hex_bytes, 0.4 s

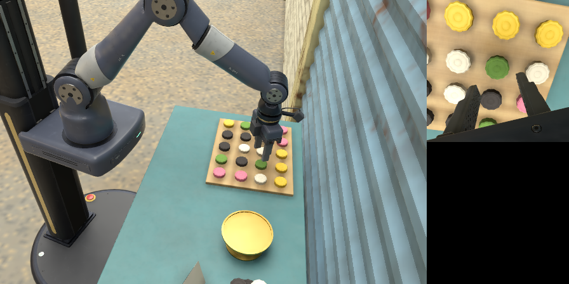R 183 714 791, -1 100 1, 30 1 -95, 48. Base. Camera 792, 3 65 75, 100 -5 0

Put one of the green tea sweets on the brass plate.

85B84587A8137FF78A8FC800800800
